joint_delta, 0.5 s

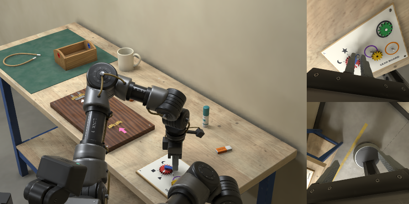R joints 144 -15 -115 79 -59 58 -172, 449 84 1034, 0 0 -100, 0 -100 0, 110. L joints 8 123 -17 116 -69 26 113, 308 588 899, 0 0 -100, 0 -100 0, 16. Torso joints 553. Camera 379 -761 2054, -9 83 -55, 100 9 -2

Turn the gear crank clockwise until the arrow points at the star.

L502498496501501497500492
